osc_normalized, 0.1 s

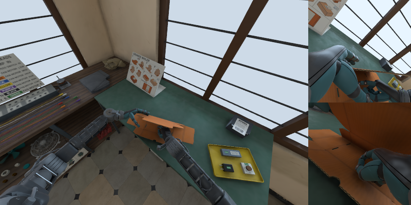R 518 131 -4, 3 32 -95, 88 44 18, 0, tips 33 78 95, 29 109 122, 6 40 64, -10 38 59. L 525 267 113, -6 -96 -26, -100 5 4, 96, tips 15 12 123, 21 -106 124, 4 -106 125, -13 -106 122. Base. Camera 229 35 726, 58 29 -76, 45 -89 0

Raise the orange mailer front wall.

[0.000, 0.000, 0.000, 0.000, 0.000, 0.000, 1.00, 0.000, 0.000, 0.000, 0.000, 0.000, 0.000, 0.000, 0.000, 0.000, 0.000, 0.000, 0.000, 0.006, 0.001, 0.004, -0.006, 0.010, 0.000, -1.00, 0.000, 0.000, 0.000, 0.000, 0.000, 0.000, 0.000, 0.000, 0.000, 0.000, 0.000, 0.000, 0.000, 0.000, 0.000]
